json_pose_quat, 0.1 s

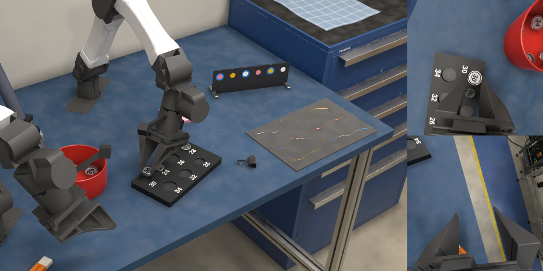R 324 -305 981, 55 10 -83, 67 -65 36, 75. L 334 -27 903, -12 -34 -93, -93 37 -1, 29. Camera 686 -1246 1931, -14 79 -59, 97 22 6
{"right": {"position": [0.324, -0.305, 0.981], "rotation": [0.074, 0.864, 0.412, 0.281], "gripper": 0.075}, "left": {"position": [0.334, -0.027, 0.903], "rotation": [0.150, 0.550, -0.814, 0.110], "gripper": 0.029}}

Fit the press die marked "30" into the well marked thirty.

{"left": {"position": [0.332, -0.034, 0.898], "rotation": [0.144, 0.545, -0.820, 0.102], "gripper": 0.025}}
